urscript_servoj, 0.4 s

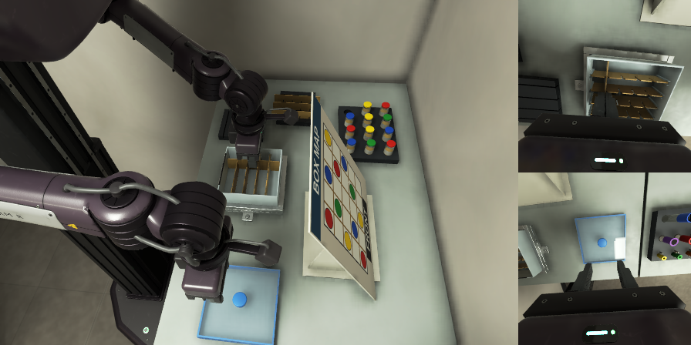R joints -34 -1 1 122 -2 -88 0, 276 -228 142, -1 0 -100, -1 -100 0, 46. L joints -20 8 -29 98 11 -76 19, 287 92 45, 0 0 -100, 0 -100 0, 0. Torso joints 945. Base. Camera 392 -420 708, -11 58 -80, 99 11 -5
servoj([-0.5998, -0.0198, 0.0255, 2.1268, -0.0294, -1.5312, 0.0048]) # right
rq_move(149) # right
servoj([-0.3481, 0.1386, -0.5087, 1.7019, 0.2003, -1.3263, 0.3296]) # left
rq_move(254) # left
set_torso([0.945])
set_base([0.000, 0.000, 0.0000])

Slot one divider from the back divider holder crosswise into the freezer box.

servoj([-0.3474, 0.1378, -0.5085, 1.7000, 0.2001, -1.3264, 0.3295]) # left
rq_move(217) # left
set_base([0.000, 0.000, -0.0001])
